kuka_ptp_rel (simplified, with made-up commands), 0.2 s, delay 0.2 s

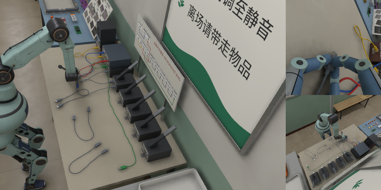R joints -6 43 124 -75 -55 63, 390 248 26, 17 82 -54, 90 10 43, 7, tips 0 -13 145, 4 2 141, -13 11 146. Torso joints 258. Base. Camera 128 -1348 1358, 34 64 -69, 93 -36 13

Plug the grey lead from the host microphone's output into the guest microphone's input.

PTP_REL {A1 2.22, A2 -7.07, A3 3.29, A4 -5.59, A5 -0.18, A6 4.71}
GRIP(0.0)
SET_thumb({thumb_x 0.0, thumb_y 0.2, thumb_z 0.1})
SET_index({index_x 0.4, index_y 0.3, index_z -0.1})
SET_middle({middle_x -0.2, middle_y -0.8, middle_z 0.1})
